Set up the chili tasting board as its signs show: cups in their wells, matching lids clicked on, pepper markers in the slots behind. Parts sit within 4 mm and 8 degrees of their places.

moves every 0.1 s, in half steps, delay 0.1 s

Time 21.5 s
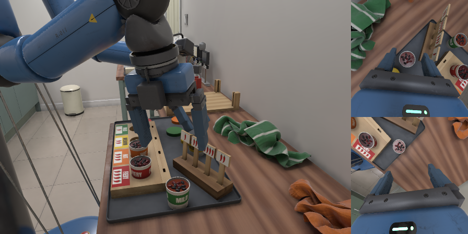C523 R499552339516598508593487465094e418519363 L517578409546576455431500428067e416514461

hold
L498500500
hold
L500502500
L500510498
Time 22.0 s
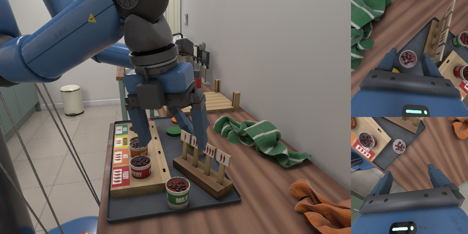C523 R498552339516598508593487465094e418519363 L517580409547576455431500428067e417514461

L498520498
L498530500
L500532500500500500497
L500530500
L500524500
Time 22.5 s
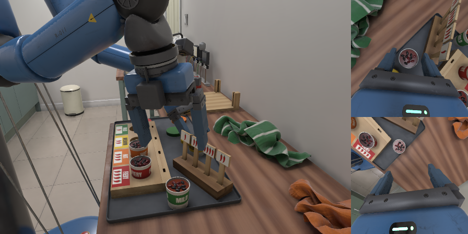C523 R498552339516598508593487465094e418519363 L516585409547576455431500428067e419513460

L498514500500500500496
L498504500500500500497
hold
L500498500500500500497
hold
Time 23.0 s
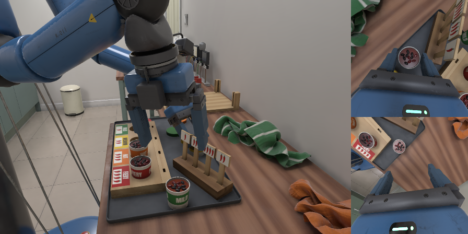C523 R498552339516598508593487465094e418519363 L517590409547576455431500428061e420512460

L500500500500500500497
hold
L500500500500500500497
hold
L500498500500500500497
